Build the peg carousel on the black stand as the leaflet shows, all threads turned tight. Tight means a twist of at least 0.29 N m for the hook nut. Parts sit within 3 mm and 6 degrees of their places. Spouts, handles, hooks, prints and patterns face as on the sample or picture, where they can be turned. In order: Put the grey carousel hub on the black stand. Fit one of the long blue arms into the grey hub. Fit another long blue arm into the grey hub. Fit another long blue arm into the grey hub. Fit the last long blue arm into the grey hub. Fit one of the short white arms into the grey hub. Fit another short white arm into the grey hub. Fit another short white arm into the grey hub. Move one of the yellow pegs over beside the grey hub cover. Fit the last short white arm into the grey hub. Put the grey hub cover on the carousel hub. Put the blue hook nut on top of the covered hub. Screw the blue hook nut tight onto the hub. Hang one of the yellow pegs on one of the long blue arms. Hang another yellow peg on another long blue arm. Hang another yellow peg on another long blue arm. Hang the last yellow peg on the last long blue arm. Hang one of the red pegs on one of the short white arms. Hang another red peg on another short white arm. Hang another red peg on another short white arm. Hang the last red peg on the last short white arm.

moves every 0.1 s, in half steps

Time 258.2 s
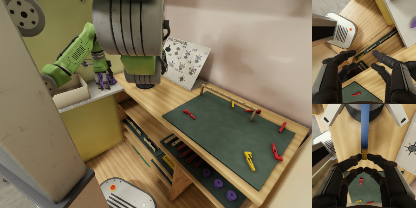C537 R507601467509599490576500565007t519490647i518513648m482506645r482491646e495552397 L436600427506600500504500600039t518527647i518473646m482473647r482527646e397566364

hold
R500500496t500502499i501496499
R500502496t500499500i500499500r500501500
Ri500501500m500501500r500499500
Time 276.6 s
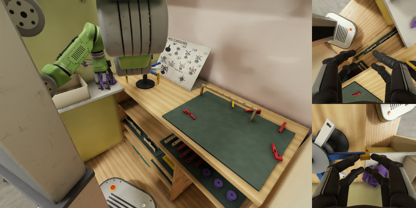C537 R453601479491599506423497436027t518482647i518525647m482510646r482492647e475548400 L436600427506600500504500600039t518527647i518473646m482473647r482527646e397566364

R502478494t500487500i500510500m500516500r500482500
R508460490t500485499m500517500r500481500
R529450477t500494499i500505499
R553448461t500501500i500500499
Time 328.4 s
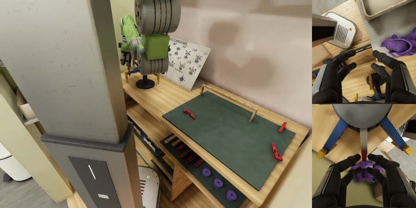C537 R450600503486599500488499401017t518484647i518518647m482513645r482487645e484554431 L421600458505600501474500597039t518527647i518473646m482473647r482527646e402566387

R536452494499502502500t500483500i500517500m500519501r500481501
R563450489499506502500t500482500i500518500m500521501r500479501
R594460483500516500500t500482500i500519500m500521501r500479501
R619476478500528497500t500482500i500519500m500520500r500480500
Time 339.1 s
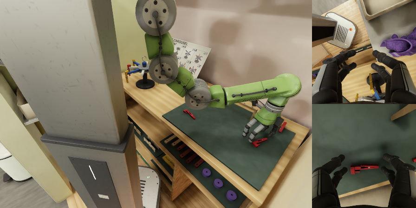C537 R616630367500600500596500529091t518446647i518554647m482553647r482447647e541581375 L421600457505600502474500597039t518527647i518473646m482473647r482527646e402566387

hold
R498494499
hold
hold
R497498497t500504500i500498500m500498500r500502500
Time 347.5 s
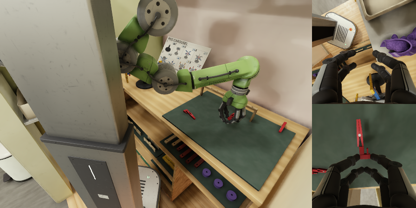C537 R584620385501600500559499419022t518484647i518522647m482507646r482494646e509566380 L421600457505600502474500597039t518527647i518473646m482473647r482527646e402566387

R450502593502486501500
R468502590
R492502576
R514502558
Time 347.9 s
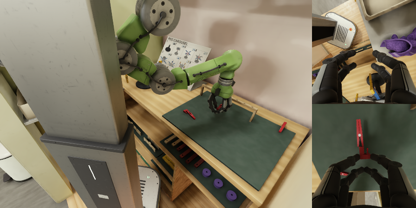C537 R579621402500600500562500422022t518484647i518522647m482507646r482494646e505567380 L421600457505600502474500597039t518527647i518473646m482473647r482527646e402566387

R531500544
R539494537
R534478528e543496517
R526460519e534490512
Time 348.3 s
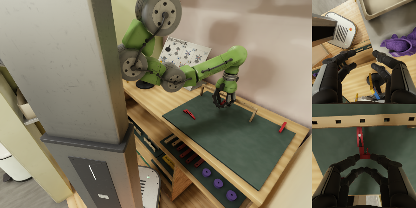C537 R587618410500600500562500422022t518484647i518522647m482507646r482494646e514567384 L421600458505600502474500597039t518527647i518473646m482473647r482527646e402566387

R519448515e530484511
R516446515e527480512
R523452519
R532460524
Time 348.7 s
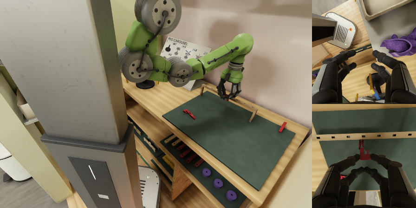C537 R592607414500600500562500422022t518484647i518522647m482507646r482494646e521563387 L421600457505600502474500597039t518527647i518473646m482473647r482527646e402566387

R533472527
R531484525
R523492519
R514494511
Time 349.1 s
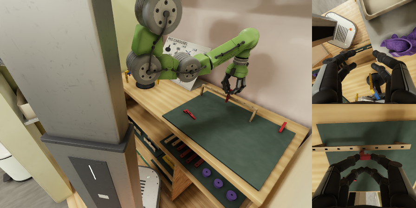C537 R598604419500600500562500422022t518484647i518522647m482507646r482494646e529560390 L421600458505600502474500597039t518527647i518473646m482473647r482527646e402566387

R505496504
hold
R498498499
hold
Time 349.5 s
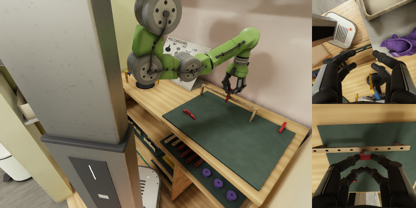C537 R599604419500600500562500422022t518484647i518522647m482507646r482494646e530559391 L421600458505600502474500597039t518527647i518473646m482473647r482527646e402566387

hold
hold
hold
hold
R498500496
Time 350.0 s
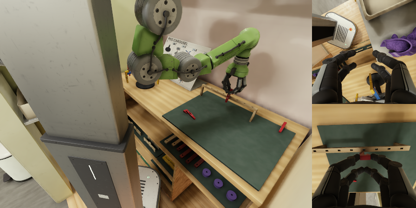C537 R599604419500600500562500422022t518484647i518522647m482507646r482494646e530559391 L421600458505600502474500597039t518527647i518473646m482473647r482527646e402566387

hold
R498498499
hold
R497498497
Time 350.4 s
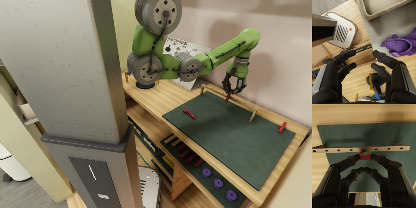C537 R599604419500600500562500422022t518484647i518522647m482507646r482494646e529560391 L421600458505600502474500597039t518527647i518473646m482473647r482527646e402566387

R482494488
R470488480
R466470491
R471452510
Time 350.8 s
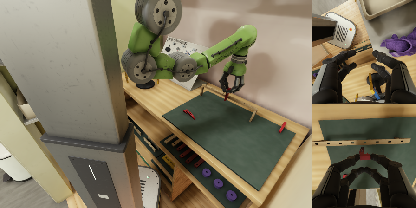C537 R593600417501600501562500422022t518484647i518522647m482507646r482494646e525558389 L421600457505600502474500597039t518527647i518473646m482473647r482527646e402566387

R480440543499504502500
R483440574499510502500
R473458597500514500500
R454482607500516500500
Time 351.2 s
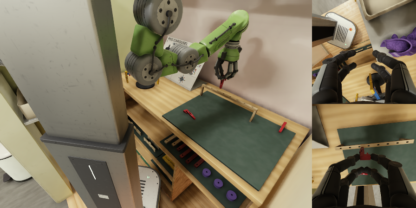C537 R588590434500600500556500417022t518484647i518522647m482507646r482494646e527552394 L421600458505600502474500597039t518527647i518473646m482473647r482527646e402566387

R431494606500520500500
R414498602503520500500
R403496596503520500500
R398492590502520501500
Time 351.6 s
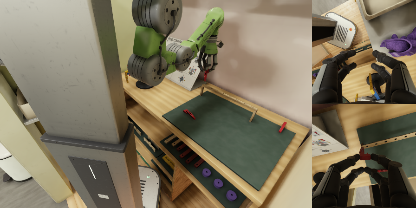C537 R569589457501600499543499410022t518484647i518522647m482507646r482494646e523554402 L421600458505600502474500597039t518527647i518473646m482473647r482527646e402566387

R395486587502520501500
R395486584500518500500
R393484583500518500500
R392482582502520501500
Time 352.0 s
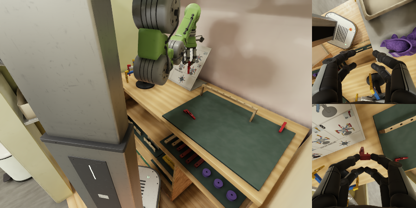C537 R546586476501600499529498404022t518484647i518522647m482507646r482494646e517551410 L421600458505600502474500597039t518527647i518473646m482473647r482527646e402566387

R393482580503520500500
R393482580503520500500
R392480582502520501500
R393480580502518501500e467468563
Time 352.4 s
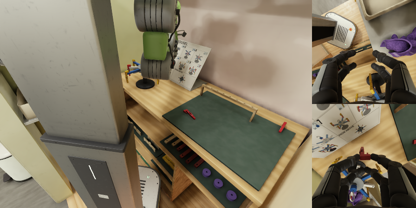C537 R522582494502600498514498401022t518484647i518522647m482507646r482494646e510547422 L421600458505600502474500597039t518527647i518473646m482473647r482527646e402566386

R393480580502518501500
R395480577502520501500
R405484572502520501500
R420492566503520500500
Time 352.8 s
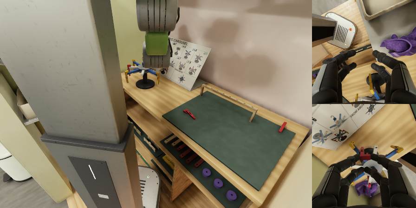C537 R500579511502600497499497400022t518484647i518522647m482507646r482494646e501541438 L421600458505600502474500597039t518527647i518473646m482473647r482527646e402566386

R433514569503518500500
R440538577503516503500
R443556573503514503500
R448560558504510501500
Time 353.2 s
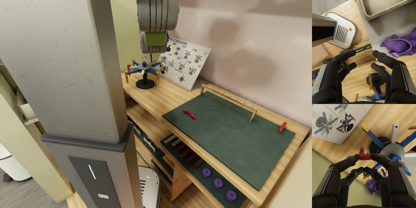C537 R486588527502600497488497401022t518484647i518522647m482507646r482493646e494542453 L421600458505600502474500597039t518527647i518473646m482473647r482527646e402566386

R461554532
R477542509
R491530498
R499520494
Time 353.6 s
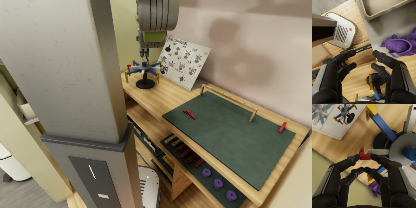C537 R481597530501600498487498401022t518484647i518522647m482507646r482494646e491544455 L421600458505600502474500597039t518527647i518473646m482473647r482527646e402566386

hold
hold
R501500498
hold
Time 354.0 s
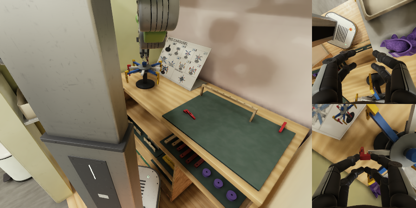C537 R481598530501600499487499401022t518484647i518522647m482507646r482494646e491545454 L421600458505600501474500597039t518527647i518473646m482473647r482527646e402566386

hold
hold
hold
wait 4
R504496495
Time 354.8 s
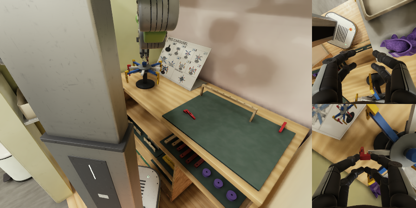C537 R481598530501600499487499401022t518484647i518522647m482507646r482494646e491545454 L421600458505600502474500597039t518527647i518473646m482473647r482527646e402566386

hold
R503498497
hold
hold
R500498490502500504500
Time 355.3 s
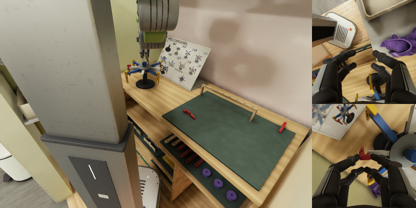C537 R481598529501600499487499401022t518484647i518522647m482507646r482494646e491545454 L421600458505600501474500597039t518527647i518473646m482473647r482527646e402566386

R500496482504500511500
R500496482502500510500
R500498487502500507500
hold
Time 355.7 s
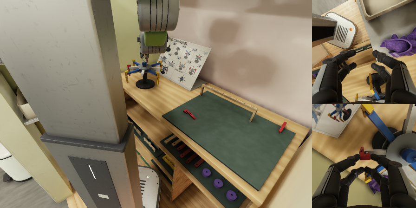C537 R481597527495600501487500401022t518484647i518522647m482507646r482494646e493550451 L421600458505600502474500597039t518527647i518473646m482473647r482527646e402566386

R500502497
R501504498
R501506498
R500508497
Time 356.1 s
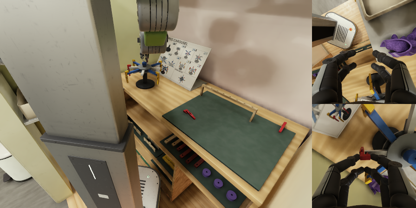C537 R481599527495600501487500401022t518484647i518522647m482507646r482494646e493551451 L421600458505600501474500597039t518527647i518473646m482473647r482527646e402566386

R501510496
R501512496
R501510498
hold
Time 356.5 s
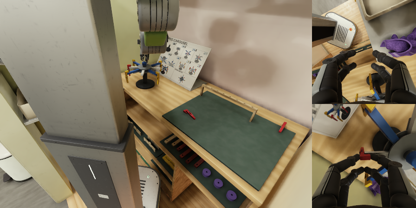C537 R481601527495600501487500401022t518484647i518522647m482507646r482494646e493552451 L421600458505600502474500597039t518527647i518473646m482473647r482527646e402566386

R500500497
hold
hold
Rt500502499i500495498m500498499r500502499
Rt500501500i500498500m500499500r500501500
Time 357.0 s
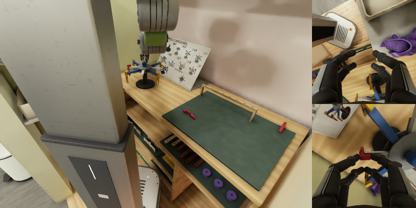C537 R481601527495600501487500401022t518484647i518522647m482507646r482493646e493552451 L421600458505600502474500597039t518527647i518473646m482473647r482527646e402566386

R501500498t500499500i500501500m500501500r500499500
Rt500499500i500502500m500502500r500498500
R501500496t500498500i500503500m500502500r500498500
R501496496t500498500i500503500m500503500r500497500
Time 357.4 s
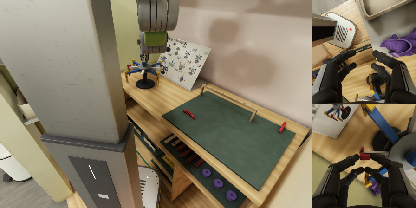C537 R481602527495600501487500401025t518482647i518523647m482508646r482492646e493552451 L421600458505600502474500597039t518527647i518473646m482473647r482527646e402566386

R504478495t500495500i500506500m500508500r500492500
R509458492t500491499i500512499m500516500r500483500
R532446480501502498500t500490499i500510499m500517500r500482500
R559444463498506499500t500494499i500505499
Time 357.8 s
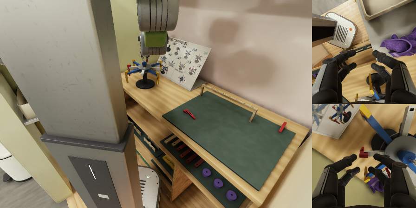C537 R484594525495600502486501401042t518474647i518533647m482521646r482479646e495551450 L421600458505600501474500597039t518527647i518473646m482473647r482527646e402566386

R585458440498522499500i500499500m500507500
R600474422498542499500i500496500
R603492406497562497500i500495500
R598504399495576496500i500496500
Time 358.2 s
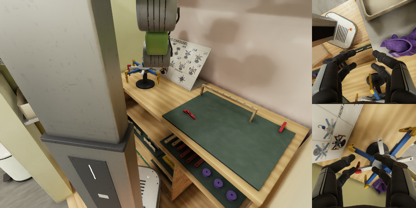C537 R504588510496600503458501409043t518472646i518531647m482528646r482472646e504555437 L421600458506600501474500597039t518527647i518473646m482473647r482527646e402566386

R592518394494582495500i500497500
R585526393494578495500
R574536403494562498500
R563544420494544498500
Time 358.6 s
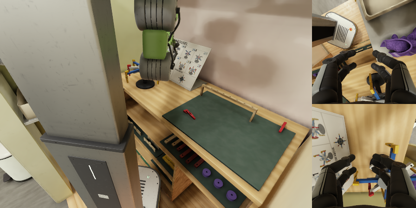C537 R522593488499600502417501445040t518472646i518528646m482528646r482472646e509560417 L421600457506600501474500597039t518527647i518473646m482473647r482527646e402566386

R543546447496524499500
R524542471
R510532485
R502522491498500499500
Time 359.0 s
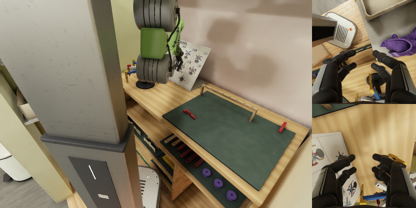C537 R528602480500600500411500454040t518472646i518528646m482528646r482472646e510567410 L421600458505600501474500597039t518527647i518473646m482473647r482527646e402566387

R501510496
R500502497
hold
hold
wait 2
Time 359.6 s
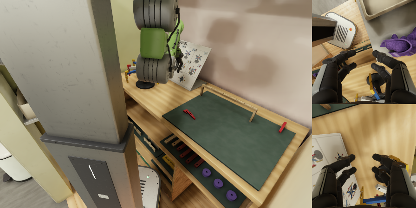C537 R529603480500600500411500454040t518472646i518528646m482528646r482472646e510568410 L421600458505600502474500597039t518527647i518473646m482473647r482527646e402566386

R497500500
hold
hold
hold
B497497499
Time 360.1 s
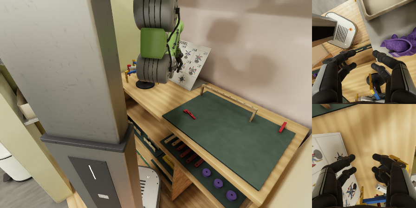C537 R528604480500600500411500454040t518472646i518528646m482528646r482472646e510568410 L421600458505600502474500597039t518527647i518473646m482473647r482527646e402566386

B490489497
B480478494
B472469492
B466462490
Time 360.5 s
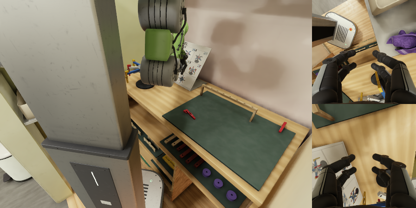C537 R537604470501600499411500455040t518472646i518528646m482528646r482472646e518568400 L429601450506600501476501597039t518527647i518473646m482473647r482527646e410566377

B463460489
B464462490
B470467491
B478476493
